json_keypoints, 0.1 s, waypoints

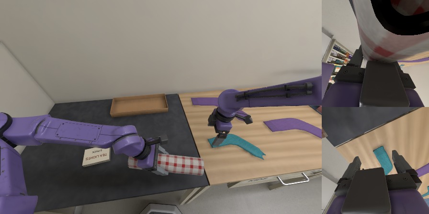R 458 -220 117, 0 0 -100, 100 -1 0, 94. L 309 6 112, 0 -57 -82, 100 0 0, 62. Base. Head 4 46. Camera 130 6 617, 69 5 -72, 7 -100 0
{"right": {"points": [458.0, -219.8, 237.3, 400.9, -219.0, 117.4, 514.8, -220.1, 117.2]}, "left": {"points": [308.9, 74.6, 209.9, 349.9, 5.6, 111.6, 267.6, 5.6, 111.7]}, "base": [0.0, 0.0, 0.000], "head": [0.069, 0.802]}

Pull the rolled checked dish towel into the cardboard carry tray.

{"right": {"points": [458.4, -219.8, 237.0, 400.9, -218.8, 117.2, 514.8, -220.5, 116.7]}, "left": {"points": [309.4, 74.4, 211.7, 344.5, 5.8, 112.9, 272.3, 6.4, 113.2]}, "base": [5.9, -0.1, -0.034], "head": [0.069, 0.797]}
